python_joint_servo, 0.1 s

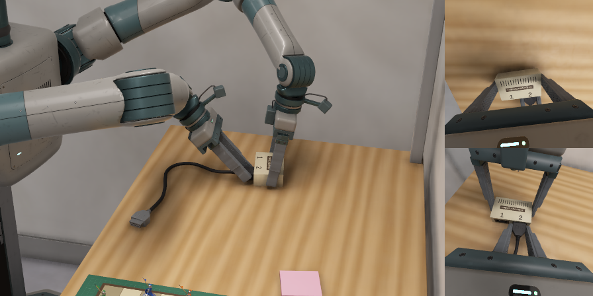R joints 104 -13 -108 104 -123 76 -70, 545 241 23, 63 20 -75, 30 -95 0, 35. L joints -58 144 42 95 124 -67 56, 600 284 21, -15 -5 -99, 30 -95 0, 110. Torso joints 562. Camera 1083 -1205 912, -34 81 -47, 92 39 1
right.servo_j([1.824, -0.231, -1.885, 1.811, -2.151, 1.321, -1.224])
right.gripper.move(0.035)
left.servo_j([-1.021, 2.510, 0.729, 1.663, 2.159, -1.170, 0.979])
left.gripper.move(0.110)
torso.move(0.562)

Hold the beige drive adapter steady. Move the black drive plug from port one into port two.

right.servo_j([1.820, -0.231, -1.893, 1.791, -2.166, 1.311, -1.233])
right.gripper.move(0.000)
left.servo_j([-1.024, 2.509, 0.734, 1.667, 2.168, -1.179, 0.965])
left.gripper.move(0.099)
